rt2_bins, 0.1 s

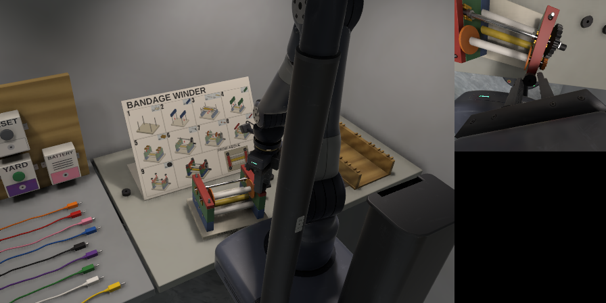R 278 -32 134, 0 1 -100, 46 -89 -1, 31. Base. Camera -409 462 851, 71 -39 -59, -46 -89 4

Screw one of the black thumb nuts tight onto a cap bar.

0 128 128 128 128 127 173 182 128 128 128
